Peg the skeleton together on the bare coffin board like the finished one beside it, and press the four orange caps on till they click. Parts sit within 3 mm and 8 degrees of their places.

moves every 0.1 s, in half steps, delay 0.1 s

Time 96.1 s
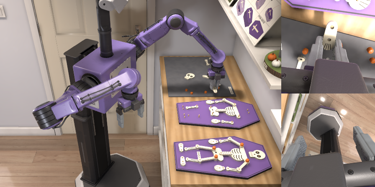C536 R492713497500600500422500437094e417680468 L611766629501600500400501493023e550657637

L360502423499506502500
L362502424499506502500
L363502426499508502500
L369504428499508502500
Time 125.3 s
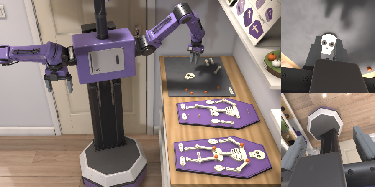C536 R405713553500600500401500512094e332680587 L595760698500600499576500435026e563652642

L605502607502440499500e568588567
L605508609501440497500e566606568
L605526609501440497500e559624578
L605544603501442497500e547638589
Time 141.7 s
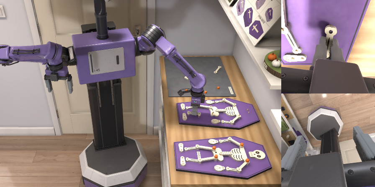C536 R406713552500600500401500512094e332680587 L578774579500600500480500402011e519661594

L500520500
L500522500
L500516500
hold
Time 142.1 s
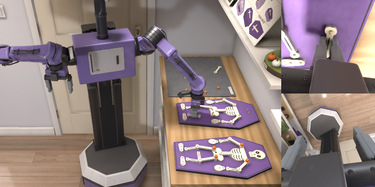C536 R406713553500600500401500512094e332680587 L578777579500600500480500402011e521663593

hold
L500502500500500500510
L500502500500500500508
hold
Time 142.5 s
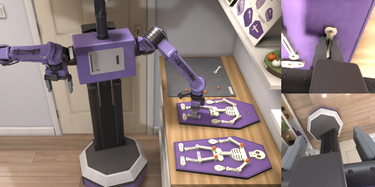C536 R406713553500600500401500512094e332680587 L578778579500600500480500402021e521663593

hold
hold
L500492500
L500482500
L501460502
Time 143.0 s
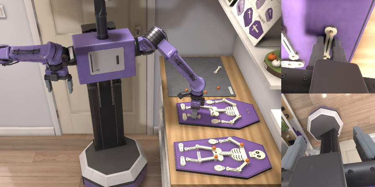C536 R406713553500600500401500512094e332680587 L578777579500600500480500402019e521663593

L503442507500498500507e475474517
L510442526500494500500
L521454550500486500500
L539474581500478500500
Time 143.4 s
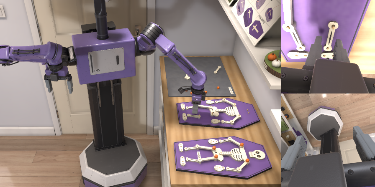C536 R405713553500600500401500512094e332680587 L579767583500600499483499401026e517657596

L552490608500470500500
L561498628500466500500e561490522
L564502638500462500500
L566500643502462499500
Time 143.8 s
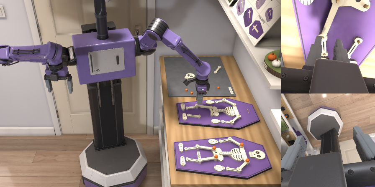C536 R406713553500600500401500512094e332680587 L589766603500600499503499400026e527654601

L566502643502460499500
L567500645502460499500e586508536
L569500644502460499500e588514540
L569500644502462499500e586518545
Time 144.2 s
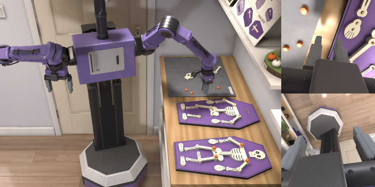C536 R406713553500600500401500512094e332680587 L599766625500600499524499403026e539654606

L568500643502462499500e588522553
L566500643502460499500e586526559
L567500645502460499500e585530566
L567500645502460499500e581536572
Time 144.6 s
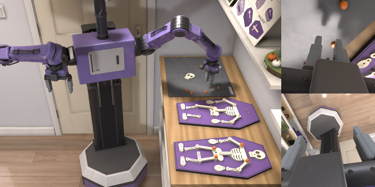C536 R406713553500600500401500512094e332680587 L611766651500600499546499411026e554658615

L569500644502462499500e577542578
L569500644502460499500e573546583
L568500643502460499500e567552590
L567506641501462497500e561558595
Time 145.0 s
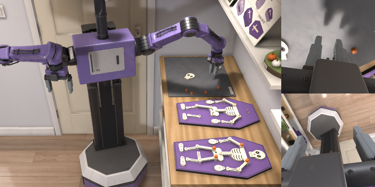C536 R406713553500600500401500512094e332680587 L624766679499600500569500427026e571667633

L565512635501464497500e554564598
L557524619501468497500e544566592
L546532596502474499500e534566581
L532530562502482499500e522552556
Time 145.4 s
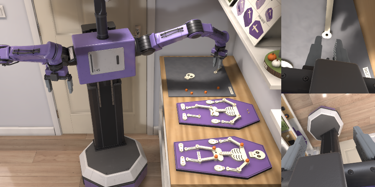C536 R406713553500600500401500512094e332680587 L633769699499600500581500441026e578675646

L519520535501490497500
L511508513
hold
hold
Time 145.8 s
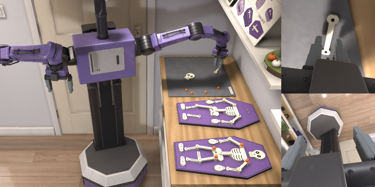C536 R406713553500600500401500512094e332680587 L637773705500600500584500446026e581682654

hold
hold
L502508499
L502518499
L502528499
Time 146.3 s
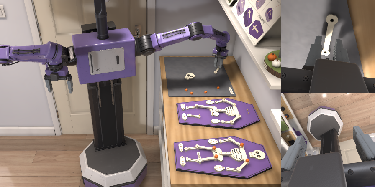C536 R406713553500600500401500512094e332680587 L637773705500600500584500446026e581682653

L500532500
L500528500
L500522500
L500512500
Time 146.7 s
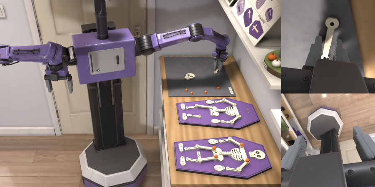C536 R406713553500600500401500512094e332680587 L637779705500600500584500446026e582685655

L500506500500500500474
hold
hold
hold
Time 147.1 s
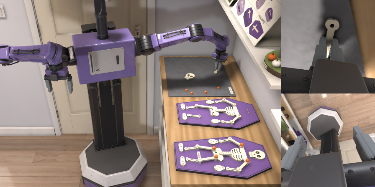C536 R406713553500600500401500512094e332680587 L637780705500600500584500446011e582686655

hold
L500492500
L501482497
L497458490
L491438476500504500500
L480432450500510500500
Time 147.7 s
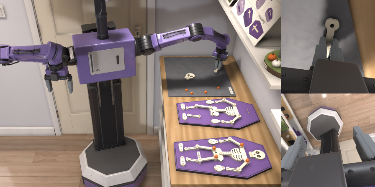C536 R406713553500600500401500512094e332680587 L637776704500600500584500446011e582684654

L472444418500516500500
L462466387499520503500
L454484367499524503500e456446403
L451496355499526503500e450452400
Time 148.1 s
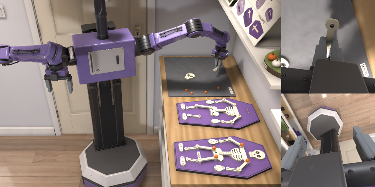C536 R406713553500600500401500512094e332680587 L632767690501600500579499438011e577673643

L448500350501528502500e442456401
L447500348499528503500e437460410
L445500349498528501500e433466415
L446500351498528501500
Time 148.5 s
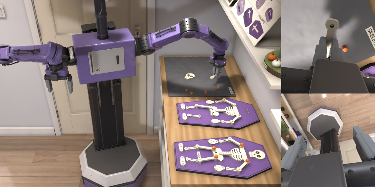C536 R406713553500600500401500512094e332680587 L623766664500600500567500426011e567665626

L448502350500528500500
L448502350501528502500
L448500350499528503500e424488439
L448500350498528501500e424492443
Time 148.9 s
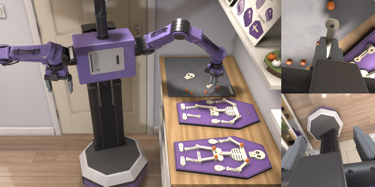C536 R406713553500600500401500512094e332680587 L614766637500600501554500416011e554660612

L448500350498528501500e426496447
L448500350498528501500e428500452
L449500351498528501500e431504458
L450502353498526501500e435510462
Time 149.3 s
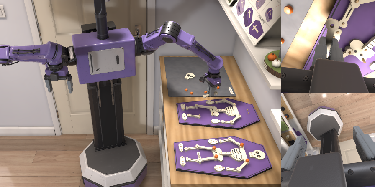C536 R406713553500600500401500512094e332680587 L605766611500600500539500408011e541659602

L452502359498526501500
L457508377500522500500
L465514399498518501500
L478514435498512501500
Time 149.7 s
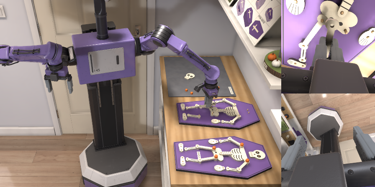C536 R406713552500600500401500512094e332680587 L596767587500600500524500403011e530662596

L489512463
L496508487
L499506494
L500504500
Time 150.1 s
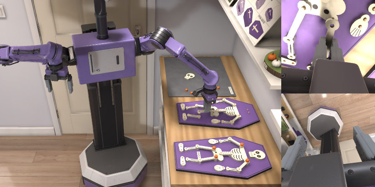C536 R406713553500600500401500512094e332680587 L594769580500600500521500402011e528664594

hold
hold
hold
L502504499500502500500
L503510496
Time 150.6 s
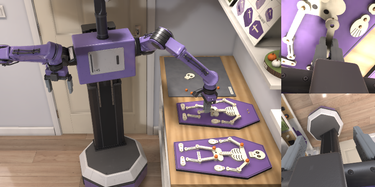C536 R406713553500600500401500512094e332680587 L594770580500600499521500402011e529664594

L503516496
L502518499
L500518500
L500516500
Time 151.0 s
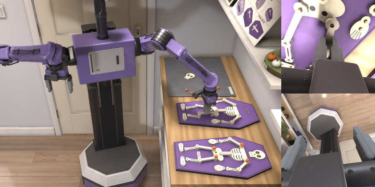C536 R406713552500600500401500512094e332680587 L594772580500600500520500402011e530665593

L500518500e500514491
L500518500e500514491
L500514500e499510494
hold
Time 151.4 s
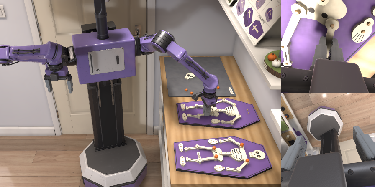C536 R406713553500600500401500512094e332680587 L594776580500600500520500402011e530667592

hold
L498502501500500500510
L500502500500500500508
L500500500
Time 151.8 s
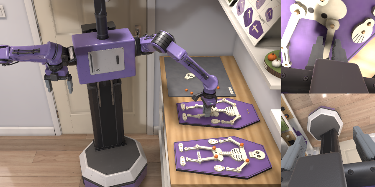C536 R406713553500600500401500512094e332680587 L594776580500600500520500402020e530668592

L500492500
L499482503
L499462503
L500448509500500500540
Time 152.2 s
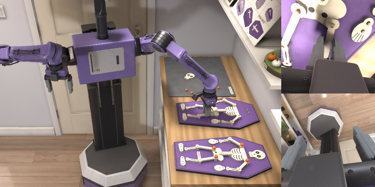C536 R406713553500600500401500512094e332680587 L594774580500600500520500402019e530667592

L500452527500496500540
L495466551500492500540
L494482585500486500515e496472520
L492492613501482502500e502470523
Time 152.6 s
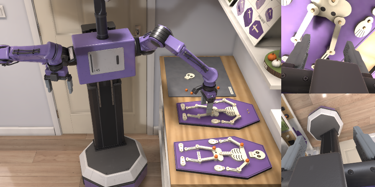C536 R406713552500600500401500512094e332680587 L594767585500600499522499403072e528662595

L489498636501478502500e511470528
L489500645500476500500e521470534
L487502650502476499500e529472537
L488502652502476499500e537474540
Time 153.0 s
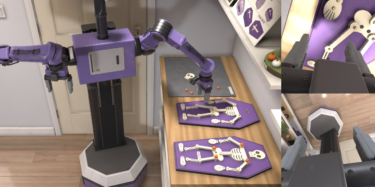C536 R406713553500600500401500512094e332680587 L592766609500600499535499406072e529656600

L488500652503476501500e545478543
L488500652501476502500e550482545
L488500652503476501500e555488549
L488502652502476499500e559492554
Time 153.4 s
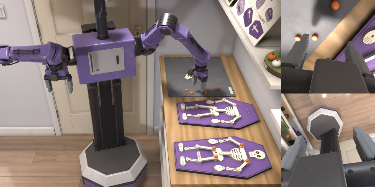C536 R406713553500600500401500512094e332680587 L590766635500600499548499413072e537651608

L489500654502476499500e563496558
L489502654502476499500e568502563
L490506651503476501500e570508568
L489514645503478501500e571516575
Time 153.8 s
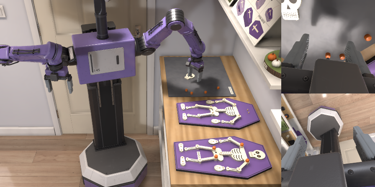C536 R406713553500600500401500512094e332680587 L588767665500600499562499422072e551650622

L490524627503480501500e568522574
L492530604502484499500e561526566
L495528569502490499500
L499520540
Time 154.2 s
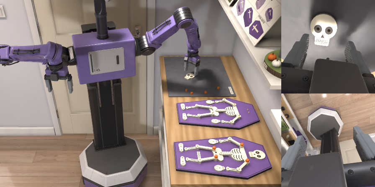C536 R406713553500600500401500512094e332680587 L586771683500600499570500428072e560653632

L501510517502498499500
hold
hold
hold
L502508499
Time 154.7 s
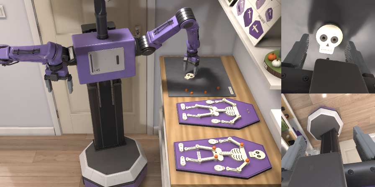C536 R406713553500600500401500512094e332680587 L586773687500600500571500429072e564655636

L504518498
L504528498
L504532498
L502528499
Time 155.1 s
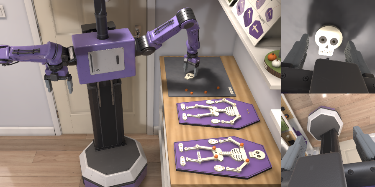C536 R406713553500600500401500512094e332680587 L586776686500600500571500429072e566657638

L502520499
L500512500
L500506500500500500460
L500502500500500500460
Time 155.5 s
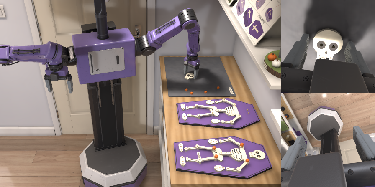C536 R406713553500600500401500512094e332680587 L587779686500600500571500429072e567658639

L500500500500500500460
L500500500500500500490
L500498500500500500490
L500494500500500500490
L500482500
